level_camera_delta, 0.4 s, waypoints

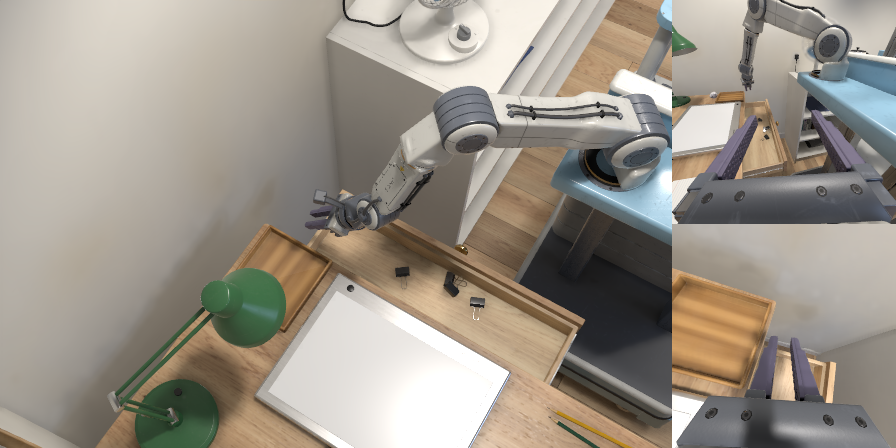R -121 1454 745, -57 76 31, 38 -9 92, 18. L 553 1217 395, -65 18 74, 73 -13 67, 80. Camera 1630, -4 89 45, 100 5 0

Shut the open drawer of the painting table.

R565521565494459463488 L500500500
